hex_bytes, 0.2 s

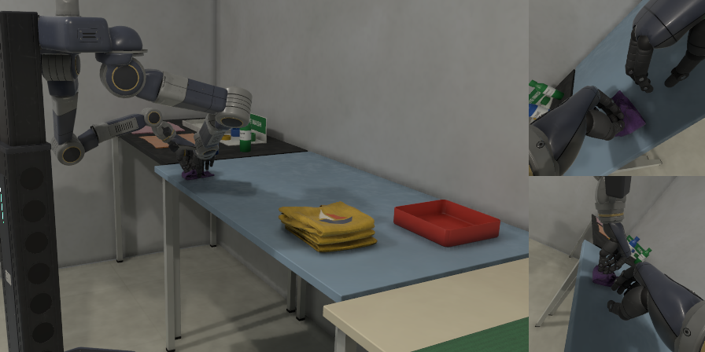R -216 515 2042, -6 91 42, -13 -42 90, 20, tips 15 29 124, 21 64 125, 4 65 125, -13 65 122, -28 67 109. L -263 535 2136, 8 100 4, -91 9 -40, 1, tips 15 -38 124, 21 -53 125, 4 -55 125, -13 -49 122, -28 -51 109. Base. Camera 564, 1 25 97, 100 -2 0

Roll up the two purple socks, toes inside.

800800800800800800C998008008008008008008008008008008008008008008007FF816803676806804B8380089A8018007638018007638007F37128077F872D801800800800
